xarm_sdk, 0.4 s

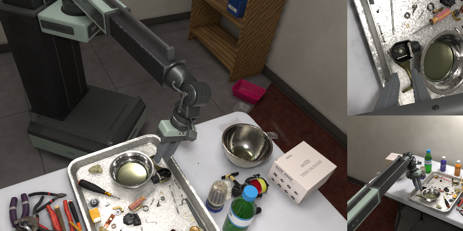R 660 -572 42, -26 -25 -93, -66 -66 36, 23. Camera 837 -1148 828, -18 69 -70, 95 31 6
arm.set_servo_cartesian([660.0, -571.7, 42.3, 158.7, 0.1, -45.0])
arm.set_gripper_position(180)

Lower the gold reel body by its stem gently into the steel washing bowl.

arm.set_servo_cartesian([657.7, -572.8, 33.2, 159.0, 0.1, -44.3])
